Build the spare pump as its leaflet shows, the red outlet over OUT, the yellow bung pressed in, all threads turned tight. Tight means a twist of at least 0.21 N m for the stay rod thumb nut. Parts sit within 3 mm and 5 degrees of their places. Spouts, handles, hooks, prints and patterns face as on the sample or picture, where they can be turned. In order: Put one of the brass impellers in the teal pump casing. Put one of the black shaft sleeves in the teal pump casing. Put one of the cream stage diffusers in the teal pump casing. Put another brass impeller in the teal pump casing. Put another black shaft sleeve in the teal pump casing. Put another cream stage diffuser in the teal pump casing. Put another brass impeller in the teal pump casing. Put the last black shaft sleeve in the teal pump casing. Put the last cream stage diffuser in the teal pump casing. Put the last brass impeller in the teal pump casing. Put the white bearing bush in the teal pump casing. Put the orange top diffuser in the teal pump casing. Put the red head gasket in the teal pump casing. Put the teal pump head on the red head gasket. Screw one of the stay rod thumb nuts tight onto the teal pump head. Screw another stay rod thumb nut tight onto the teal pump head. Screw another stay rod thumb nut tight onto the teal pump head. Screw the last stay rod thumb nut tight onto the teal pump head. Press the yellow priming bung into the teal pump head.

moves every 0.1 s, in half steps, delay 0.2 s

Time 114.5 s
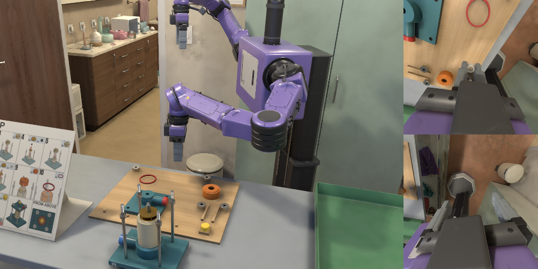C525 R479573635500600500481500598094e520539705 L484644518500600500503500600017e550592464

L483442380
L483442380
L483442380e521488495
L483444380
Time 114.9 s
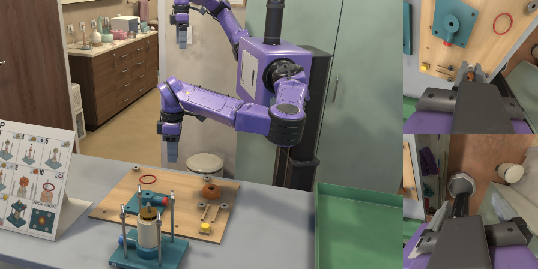C525 R479573635500600500481500598094e520539705 L480633496500600500503500600017e557586462

L484444378
L484448378
L483454377
L482470374
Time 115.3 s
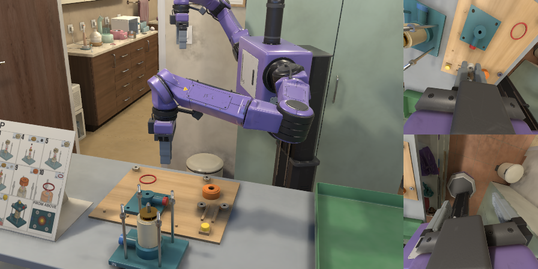C525 R479573635500600500481500598094e520538706 L478623474500600501503499600017e559584461

L482486371e471502506
L482498371e464508509
L482506378
L485518398
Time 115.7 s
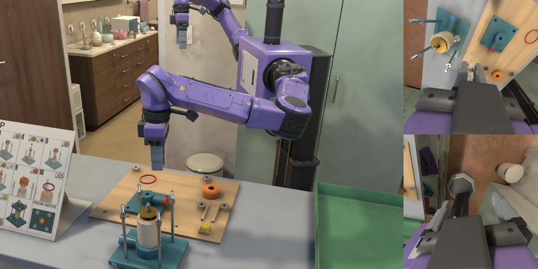C525 R479573635500600500481500598094e520539705 L475618452500600501503499600017e555583462

L489526426
L493522458
L497512483
hold
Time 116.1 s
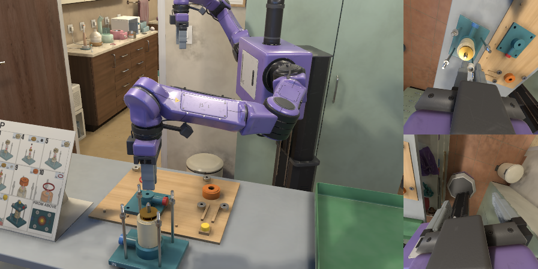C525 R479573635500600500481500598094e520539705 L473621435500600501503499600017e549584464

hold
hold
L497514500
L497528500
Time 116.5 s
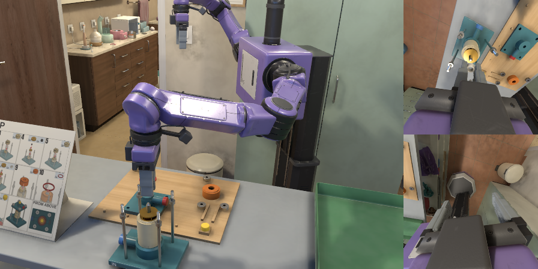C525 R479573635500600500481500598094e520539705 L472622434500600500503500600017e549584464

L497534500
L500530500
L500524500
L500520500
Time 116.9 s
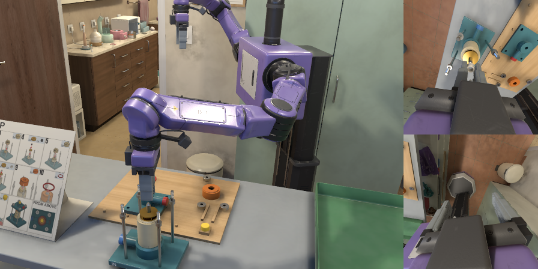C525 R479573635500600500481500598094e520539705 L472626434500600500503500600017e549586464

L500520500
L500520500
L500522500e502514501
L500520500
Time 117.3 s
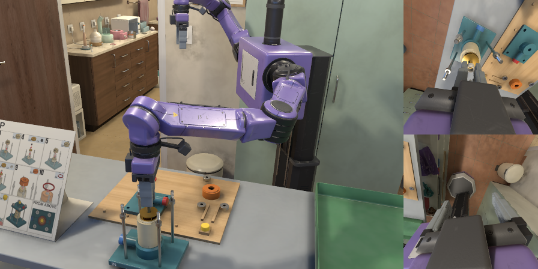C525 R479573635500600500481500598094e520539705 L472630434500600500503500600017e550587464

L500518500
L500514500
L502510501
hold
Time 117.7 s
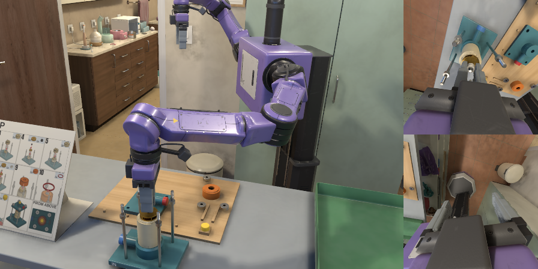C525 R479573635500600500481500598094e520539705 L472634433500600500503500600017e550588464

hold
L500500500
hold
L500500500500500500540
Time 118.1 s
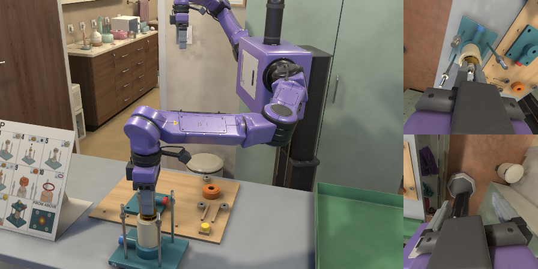C525 R479573635500600500481500598094e520539705 L472635434500600500503500600017e550589464

L500498500500500500540
L500498500500500500536
hold
hold
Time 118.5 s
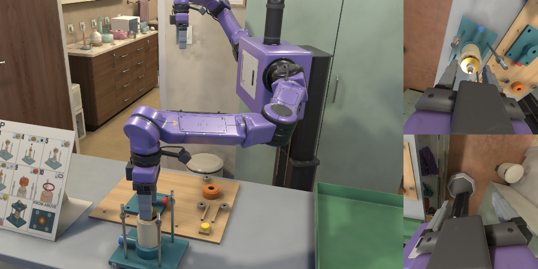C525 R479573635500600500481500598094e520539705 L472635434500600500503500600059e550588464

hold
L500496500
L500468500
L502436504
L514414525
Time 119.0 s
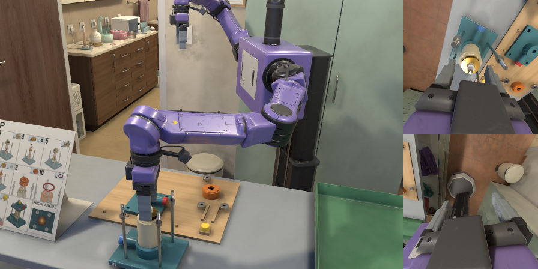C525 R479573635500600500481500598094e520539705 L472633433500600500503500600068e550588464

L529416548
L547446575
L559478596
L567506609
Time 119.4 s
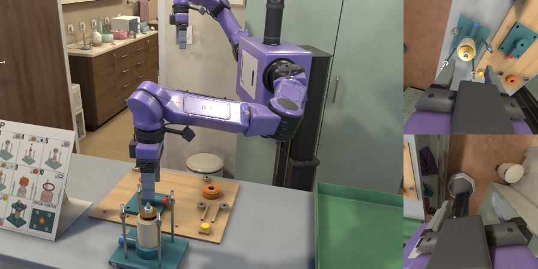C525 R479573635500600500481500598094e520539705 L476619440499600499503501600068e555583462

L569518613
L567532612
L565544608
L563558604
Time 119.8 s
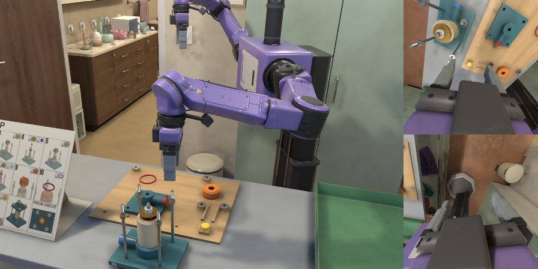C525 R479573635500600500481500598094e520539705 L487621460499600499503501600068e570581460

L561566600
L559570599
L559570599
L559570599
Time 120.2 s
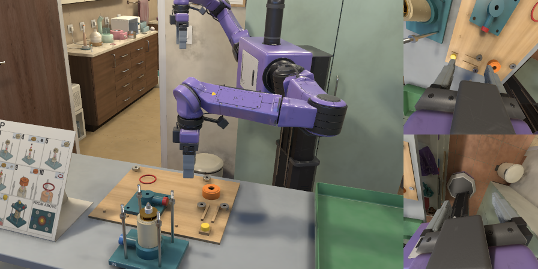C525 R479573635500600500481500598094e520539705 L498632477500600499503501600068e580580460

L558570598
L554572593
L548574581
L534576556
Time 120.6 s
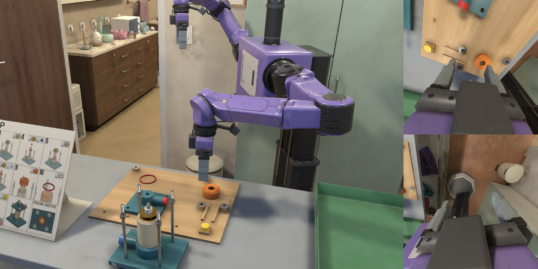C525 R479573635500600500481500598094e520539705 L508645495500600499503501600068e584579461

L518572530
L507550510
hold
hold
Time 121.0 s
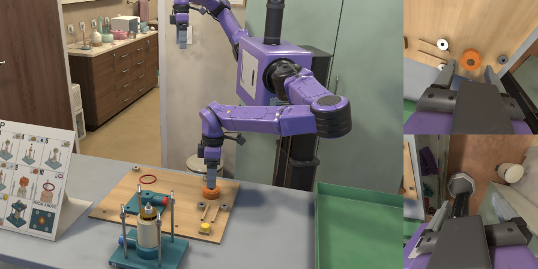C525 R479573635500600500481500598094e520539705 L512657502500600500503500600068e582581460

L500500500
hold
L500502500
L500516500
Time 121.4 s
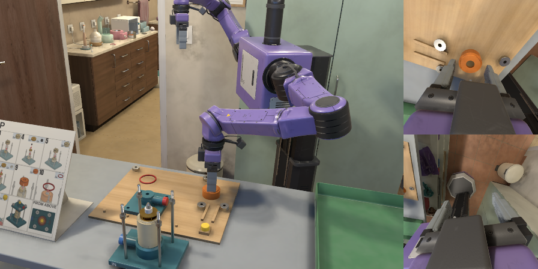C525 R479573635500600500481500598094e520539705 L512658502500600500503500600068e582581460

L501530498
L501538498
L500536500
L500524500
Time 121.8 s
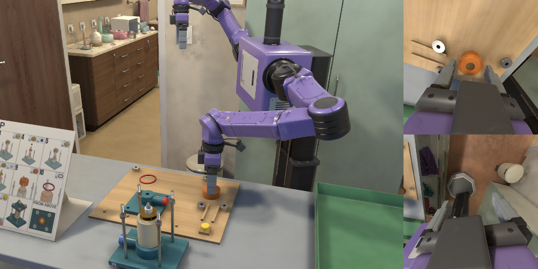C525 R479573635500600500481500598094e520539705 L513662502500600500503500600068e581582460

hold
hold
hold
L500500500500500500483
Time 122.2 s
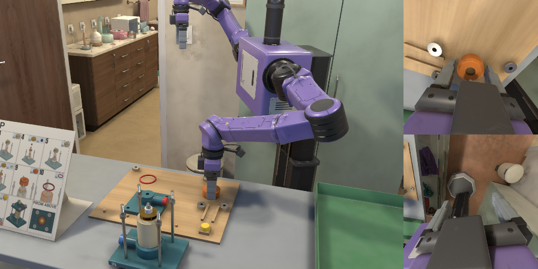C525 R479573635500600500481500598094e520539705 L513665502500600500503500600068e580583460

hold
L500500500
hold
L500494500
L500468500500500500493
L498436499500500500504
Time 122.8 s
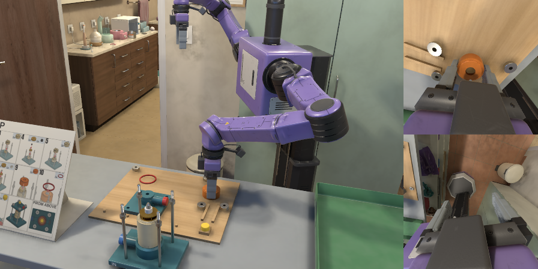C525 R479573635500600500481500598094e520539705 L513665502500600500503500600056e580583460

L492408487
L482394470
L468400445
L455412426
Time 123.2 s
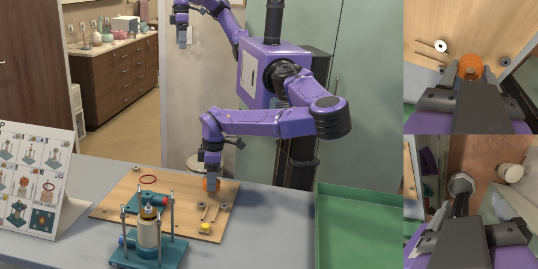C525 R479573635500600500481500598094e520539705 L512654501500600500503500600056e584580461

L447424413
L445428409
L444428406
L445428409
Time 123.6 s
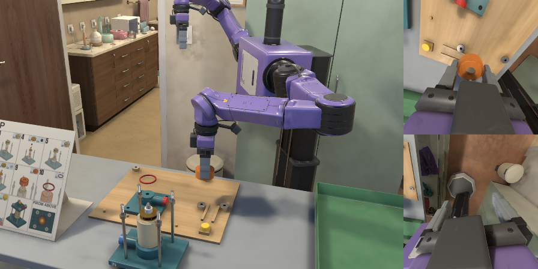C525 R479573635500600500481500598094e520539705 L504638488500600500503500600056e583579461

L445430409
L445430409
L443438405
L441446401
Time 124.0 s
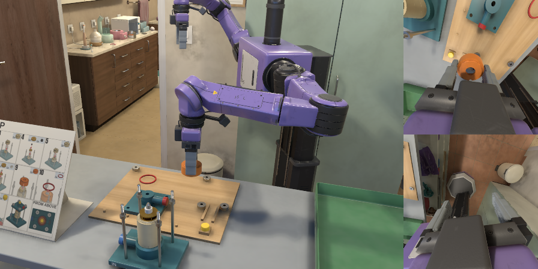C525 R479573635500600500481500598094e520539705 L494625471500600501503499600056e576580460

L437466396e429506503
Re500502500 L437484393e423510508
L435498394e418512515
L439506400
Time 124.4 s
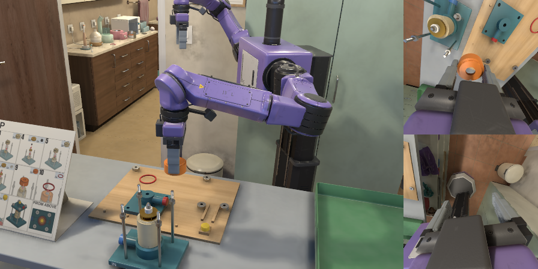C525 R479573635500600500481500598094e520539705 L484617453501600501503499600056e563580460

L451518418
L464526440
L478522465
hold
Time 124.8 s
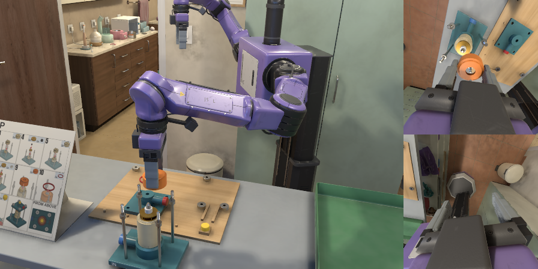C525 R479573635500600500481500598094e520539705 L474618437501600501503499600056e550581463

hold
hold
hold
L501520498
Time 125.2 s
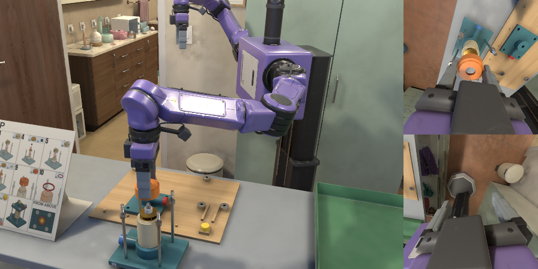C525 R479573635500600500481500598094e520539705 L472620434500600500503500600056e548582464

L501538498
L503554500
L502556501
L500550500
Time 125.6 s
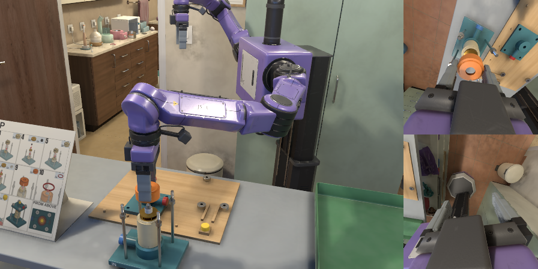C525 R479573635500600500481500598094e520539705 L472624433500600500503500600056e549583464

L499540502
L499530502
L500522500
L500516500
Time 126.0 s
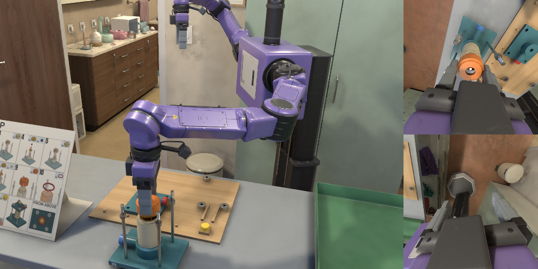C525 R479573635500600500481500598094e520539705 L472633433500600500503500600056e550585463

L500512500e503514502
L500510500e502508501
L500510500e502508501
L500506500
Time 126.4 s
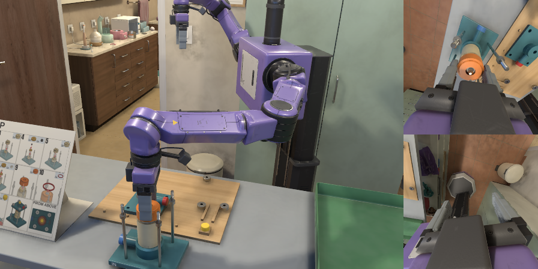C525 R479573635500600500481500598094e520539705 L472636433500600500503500600056e550587464

hold
hold
L502500501500500500514
hold
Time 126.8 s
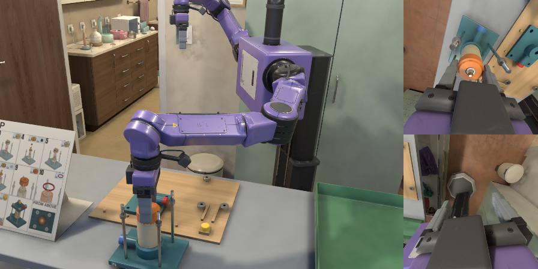C525 R479573635500600500481500598094e520539705 L472637433500600500503500600056e550587464

hold
hold
L500494500
L500466500
L499432504
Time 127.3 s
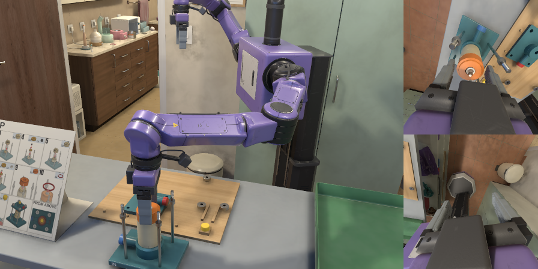C525 R479573635500600500481500598094e520539705 L472637433500600500503500600070e551587463

L498406520
L493402544
L487432579
L483470609e503496500
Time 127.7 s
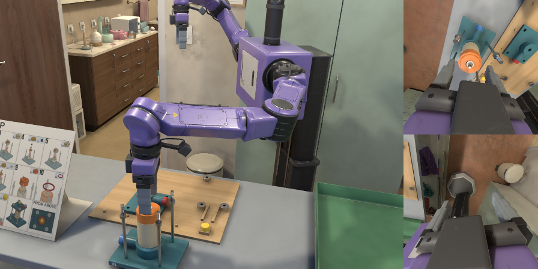C525 R479573635500600500481499598094e520539705 L472625435500600500503500600070e550583463

L481500626e502508501
L480512631
L480524631
L481536629
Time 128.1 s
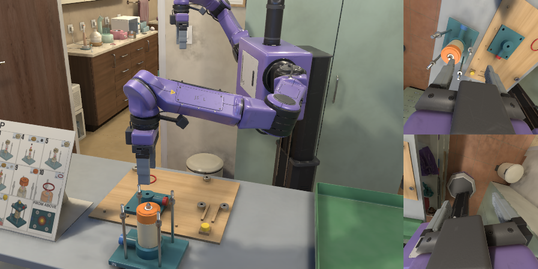C525 R479573635500600500481500598094e520539705 L469619454500600499503501600070e550582463

L482548628e479520509
L483556623
L482560620
L482560620
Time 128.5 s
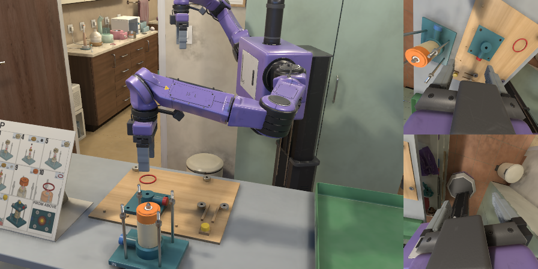C525 R479573635500600500481500598094e520539705 L465626477500600499503501600070e546585465

L482560620e456524523
L482560620e453530528
L482560620e449530533
L482562618e449532537
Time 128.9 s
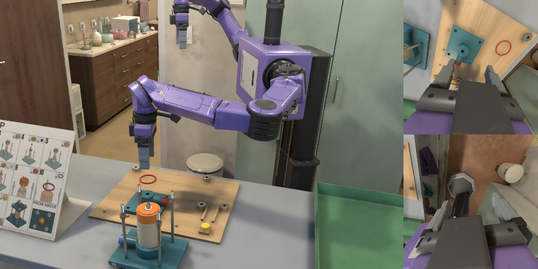C525 R479573635500600500481500598094e520539705 L462637498500600500503500600070e539589469

L483570606e452534539
L486578588e460540538
L491582557e477540528
L497578528e493536517
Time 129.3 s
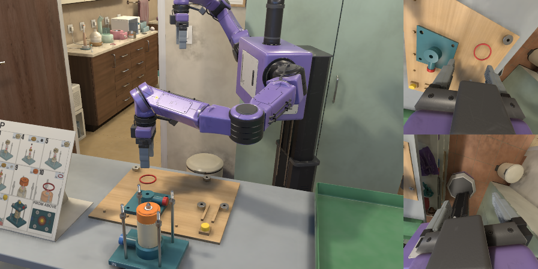C525 R479573635500600500481500598094e520539705 L459648518500600500503500600070e529595476

L501554506
hold
hold
L500500500
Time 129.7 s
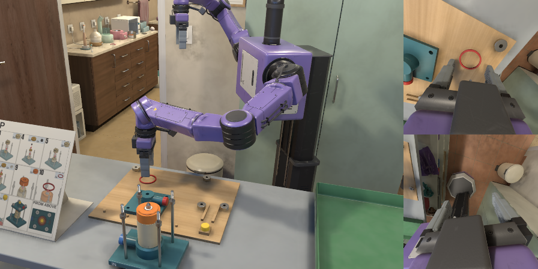C525 R479573635500600500481500598094e520539705 L458660523500600500503500600070e528599478

hold
L500502500
L498516499
L500530497
